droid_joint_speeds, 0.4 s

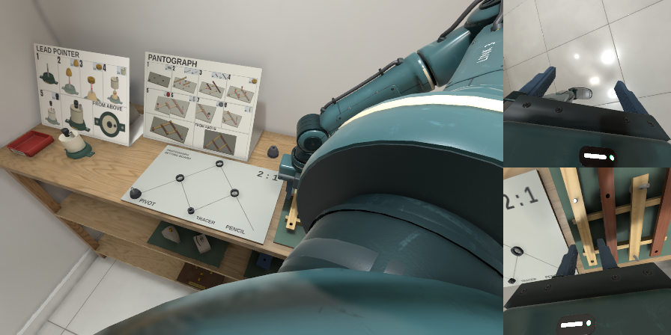R joints 6 104 -50 125 75 -47 100, 244 -427 915, -1 1 -100, -92 -40 0, 37. L joints 28 6 -119 30 66 -59 138, 200 254 547, -31 47 -82, 92 -6 -38, 110. Torso joints 498. Base. Head -48 46. Camera 82 -60 1426, 46 -52 -72, -75 -66 0

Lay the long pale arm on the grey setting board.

[-0.01, -0.03, -0.01, -0.02, -0.03, 0.01, 0.01, 0.66, 0.00, 0.00, 0.00, 0.00, 0.00, 0.00, 0.00, 0.00, 0.000, 0.000, 0.000, 0.000, 0.00, 0.00]
